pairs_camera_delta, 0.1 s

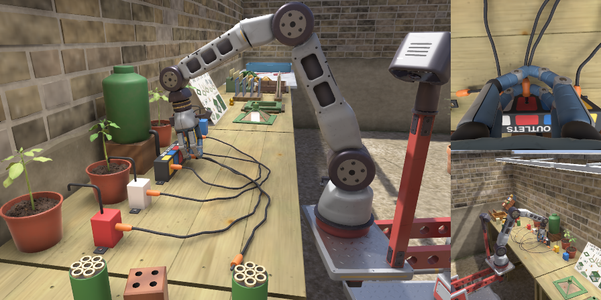R -101 13 1067, 21 93 29, -19 33 -93, 0, tips 19 0 145, 18 9 146, -18 12 145, -18 -12 146. Base. Camera 409, -1 -95 -33

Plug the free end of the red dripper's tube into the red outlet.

position x=-6 y=+0 z=+1 rotation rx=-0.2 ry=-0.1 rz=-0.2 thumb thumb_x=+0 thumb_y=+25 thumb_z=-18 index index_x=+0 index_y=-39 index_z=-28 middle middle_x=+0 middle_y=-38 middle_z=-25 ring ring_x=+0 ring_y=+40 ring_z=-27 | base forward=+0 left=+0 turn_left=+0.0
